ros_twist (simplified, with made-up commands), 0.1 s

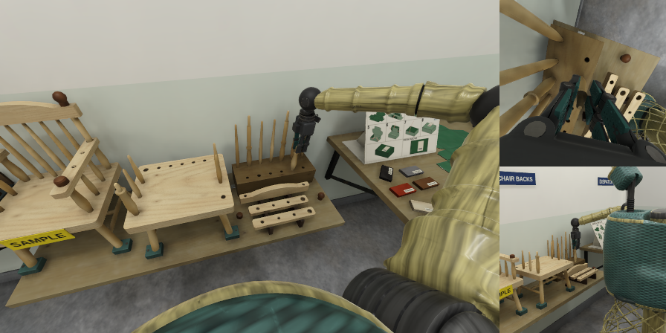R 685 -537 237, -1 0 -100, -99 16 1, 21. Base. Head -24 43. Camera 126 -34 779, 67 -29 -68, -40 -92 0

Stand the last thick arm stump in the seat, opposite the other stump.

twist: {linear: {x: 0.000, y: 0.000, z: 0.000}, angular: {x: 0.00, y: 0.00, z: 0.00}}
gripper: {position: 0.002}
cmd_vel: {linear: {x: 0.000, y: 0.000}, angular: {z: 0.00}}
head: {pan: 0.00, tilt: 0.00}
